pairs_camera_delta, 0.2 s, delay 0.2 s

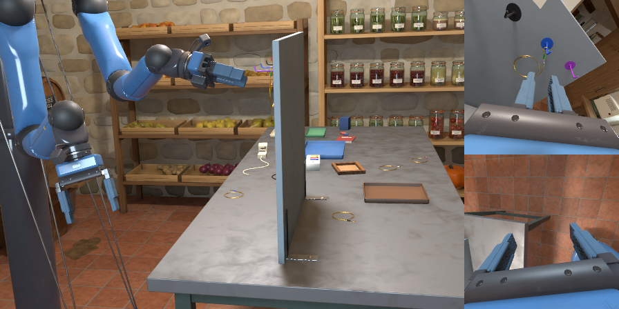R -313 129 1275, 27 96 -3, -96 27 2, 94. L 19 -187 1391, 92 25 -29, -21 -31 -93, 26. Base. Camera 1394, -5 -97 -24

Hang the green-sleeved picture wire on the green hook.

R: position x=+0 y=+0 z=+0 | L: position x=+6 y=+0 z=+0 rotation rx=+0.1 ry=+0.1 rz=+0.0 | base forward=+0 left=+0 turn_left=+0.0
